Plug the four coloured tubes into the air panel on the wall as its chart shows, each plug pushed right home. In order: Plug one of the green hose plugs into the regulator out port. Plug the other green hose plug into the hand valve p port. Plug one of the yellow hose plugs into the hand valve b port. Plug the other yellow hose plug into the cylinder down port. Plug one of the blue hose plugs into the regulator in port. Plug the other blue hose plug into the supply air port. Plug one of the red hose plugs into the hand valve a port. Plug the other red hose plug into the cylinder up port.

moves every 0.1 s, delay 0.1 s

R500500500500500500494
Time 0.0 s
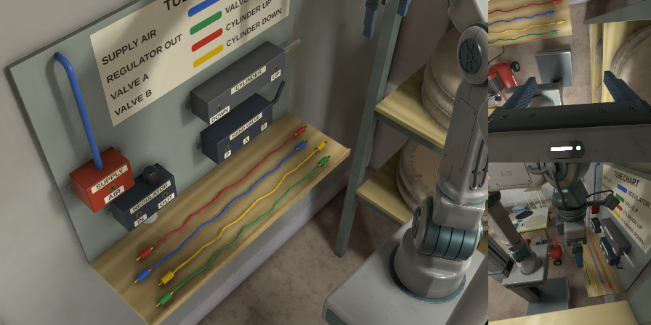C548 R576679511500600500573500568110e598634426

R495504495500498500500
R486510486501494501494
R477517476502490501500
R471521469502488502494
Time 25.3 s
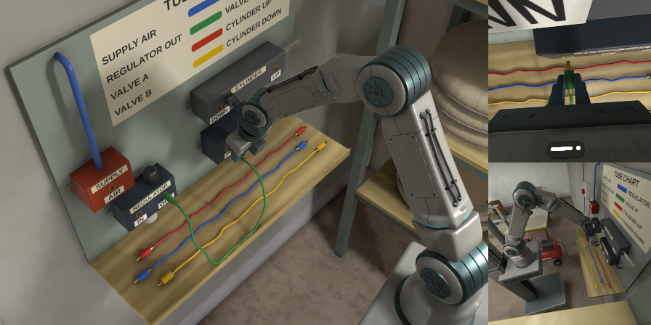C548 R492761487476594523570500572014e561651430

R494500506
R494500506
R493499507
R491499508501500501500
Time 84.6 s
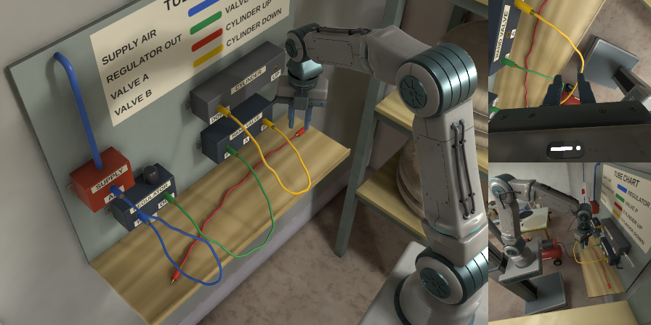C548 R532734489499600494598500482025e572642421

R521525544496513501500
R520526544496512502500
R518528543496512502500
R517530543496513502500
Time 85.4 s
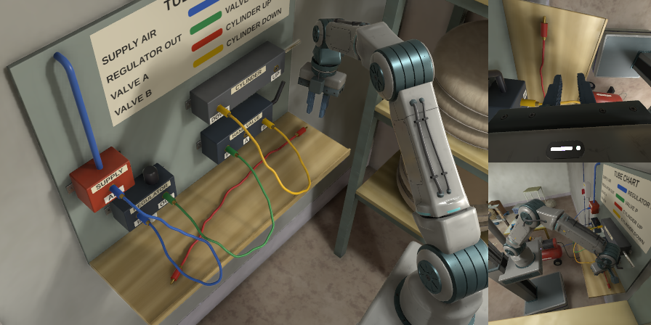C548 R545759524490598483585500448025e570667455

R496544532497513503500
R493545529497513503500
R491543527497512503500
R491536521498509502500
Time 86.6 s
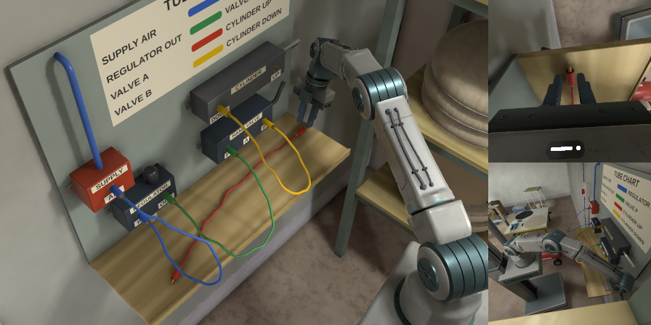C548 R541785540480596481570500429025e570695472

R492513491
R495513492501499499494
R502509490504498496500
R510504488508496492500
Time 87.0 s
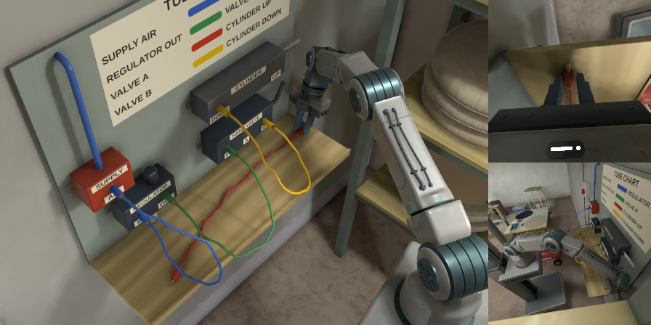C548 R539790536483597482572500431019e567693470

R513501488512496489500
R512501489513496488500
R511501491514497488500
R510500493514497487500
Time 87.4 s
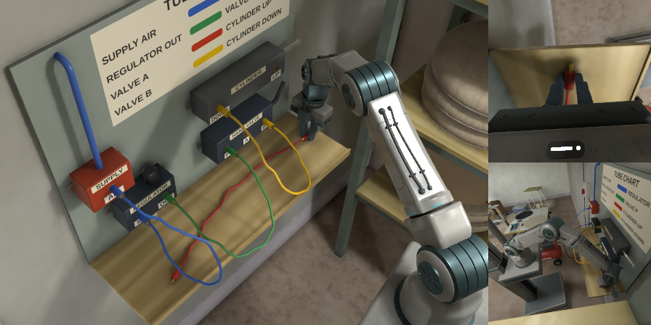C548 R544791532499600499576500435019e560682462

R509498494515497487500
R508498494515498488500
R508498494514498489500
R507498495513498490500
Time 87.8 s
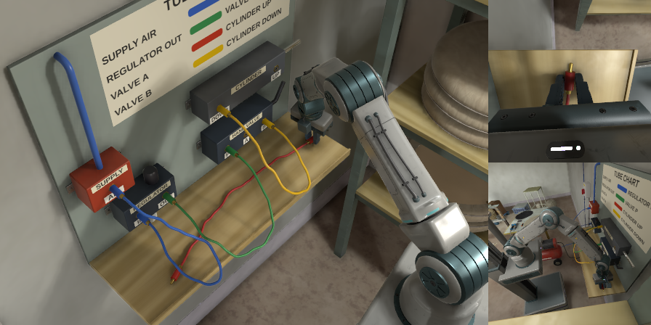C548 R547791529516597520578500437019e549677451

R504498498508499493500
hold
hold
hold
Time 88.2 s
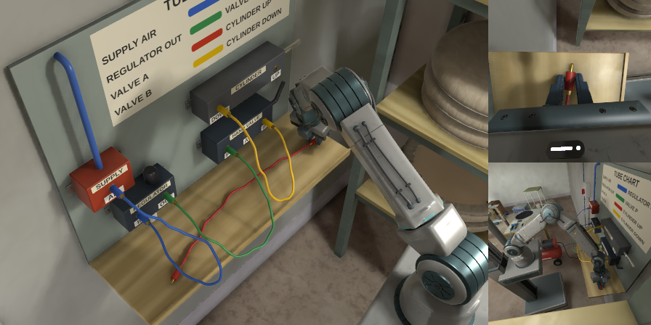C548 R548790529521594527579500438019e544676447

hold
hold
hold
R499501499
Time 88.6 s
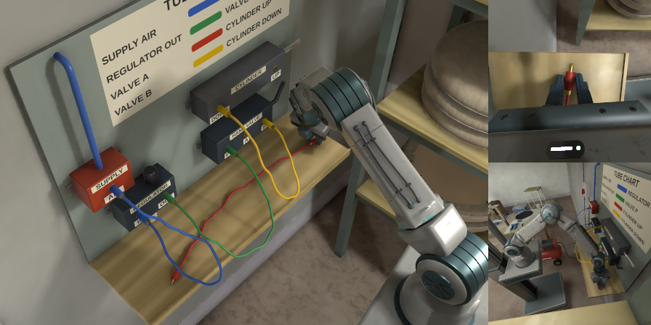C548 R548790529521594527579500438019e544677447

hold
hold
hold
R499502499
R498503498501500500491
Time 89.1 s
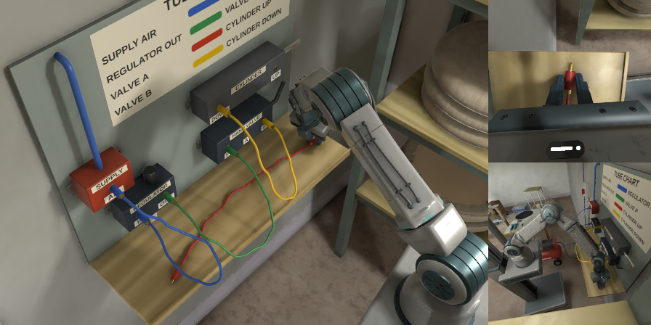C548 R548790528521594527579500438019e544677447

R498503498501500499481
R499502499500500499500
hold
R500502500500500500500
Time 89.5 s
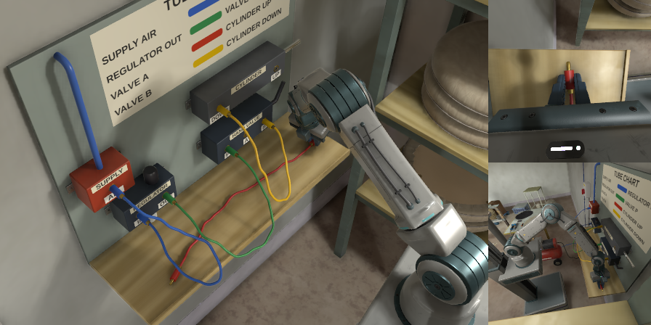C548 R548791528521594527579500438014e543677447

hold
hold
hold
hold
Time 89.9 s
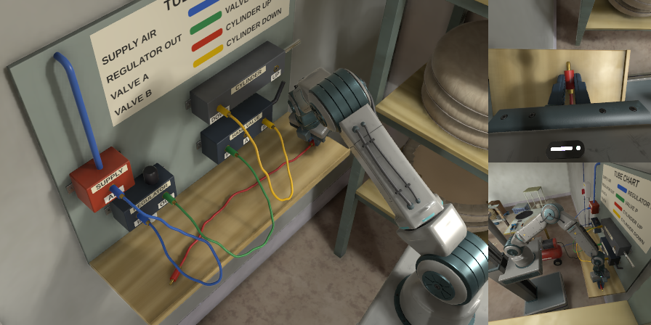C548 R548791528521594527579500438014e543677447

hold
R502488495500497500500
R504475489500493500500
R510467475501488500500
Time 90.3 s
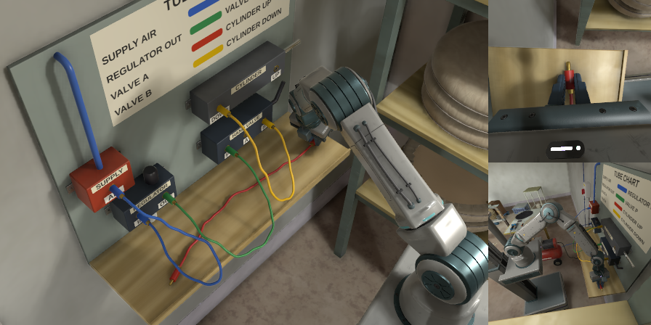C548 R548786526519594528581500442014e545672445

R516470462500485499500
R519473454500483499500
R519474451499483500500
R516475450499482500500
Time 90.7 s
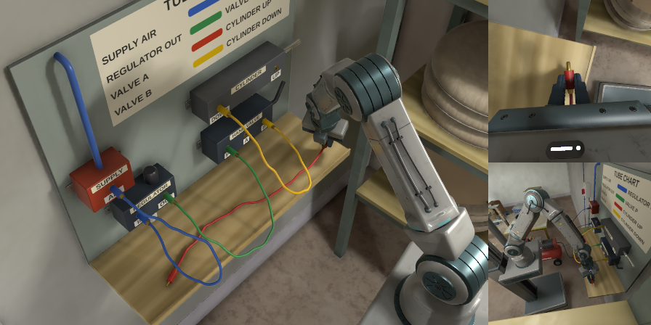C548 R555775509513594532593500462014e555654431

R513475451499481500500
R506475453500480500500
R499474457500480500500
R490473462500479500500
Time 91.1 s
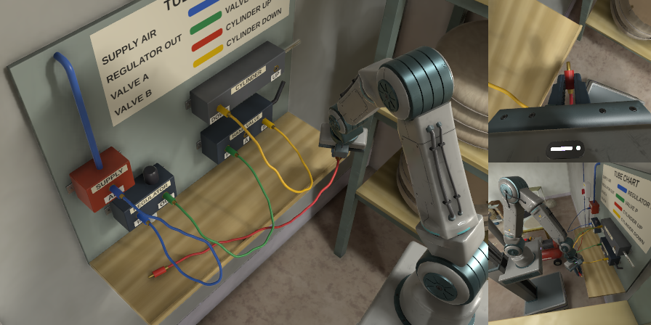C548 R558764490503594535599501489014e569641415

R483474467499479500500
R476477474499480500500
R471481482500480500500
R464486491500480500500
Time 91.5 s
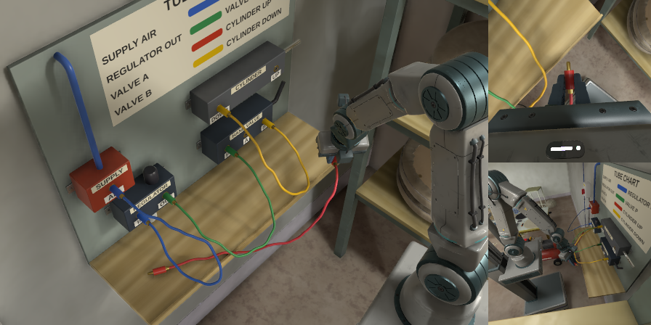C548 R549754478493594535598500519014e580635404

R459491498500479500500
R454496506500479500500
R452502513500479500500
R452509520500480500500
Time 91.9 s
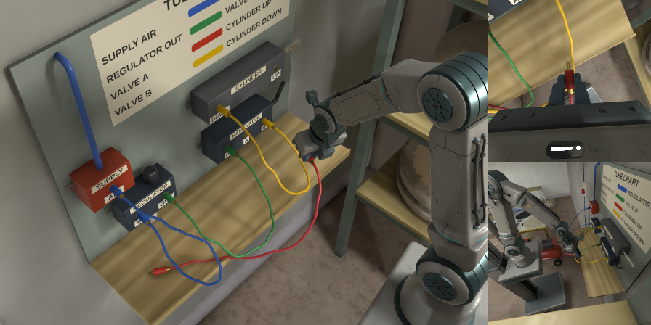C548 R531752480484594531589500546014e576637409

R453515526500481500500
R456518531500482501500
R460518532500485501500
R468513529500489501500
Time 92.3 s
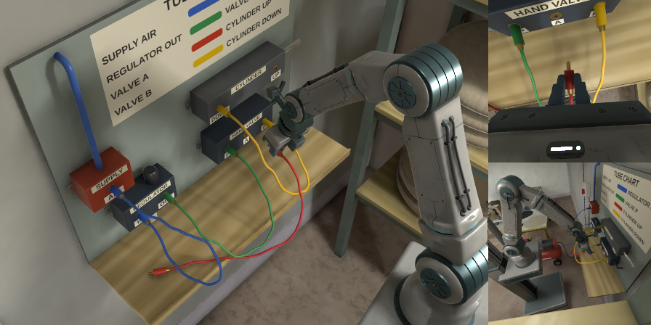C548 R513759491477594526574500567014e567645425

R476507522501493500500
R488501513501496500500
R496500504
hold
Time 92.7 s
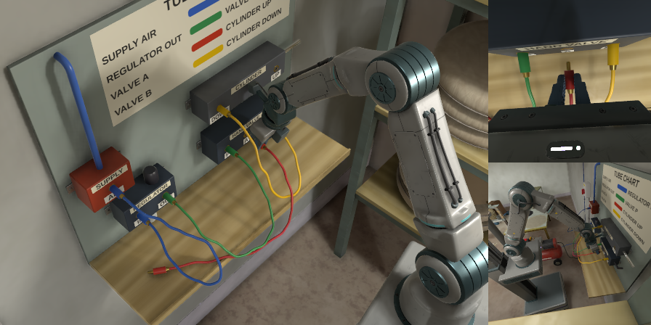C548 R506761498475594524569500572014e565649431

hold
R497500503
R494500505500500501500
R492500507
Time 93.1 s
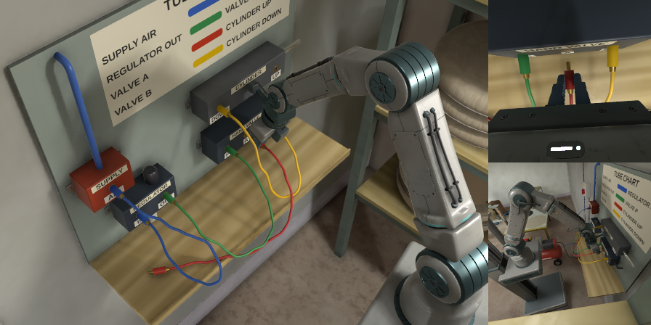C548 R505761498474594524569500572014e564650432

R491500508
R492500508
R493500507
R493500507501500501500
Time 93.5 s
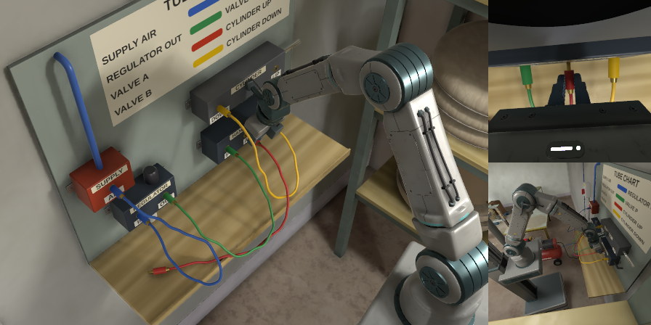C548 R503761501474593524569501572014e562652434

R491501508
R491501508502500501500
R491500508
R490500509502500502500
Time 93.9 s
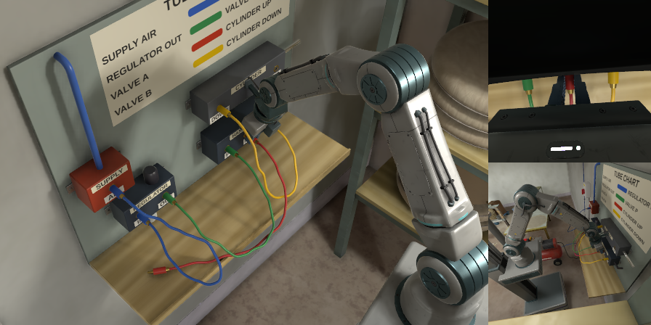C548 R501761502474593525569500572014e561653434

R488500510
R489500509503500503500
R490500509
hold
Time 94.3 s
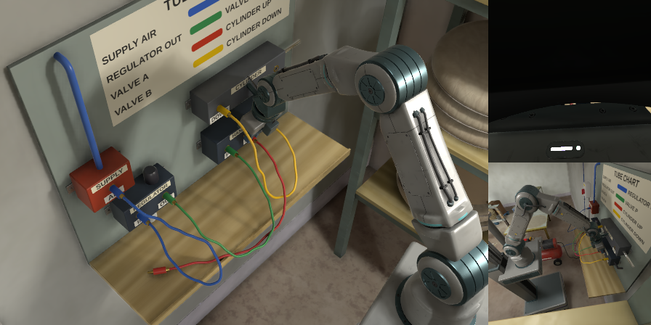C548 R500761503474593525570500572014e560654435

R490501508
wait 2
R494501505502500502500
R497500502501500501500
R500500500
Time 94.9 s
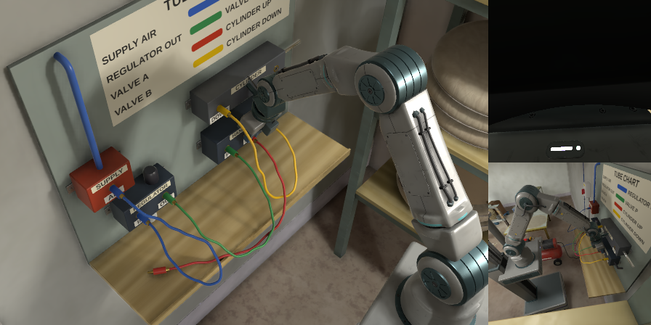C548 R500761503474593525570500572014e561653435

R501500499
R501500498500500501500
hold
hold
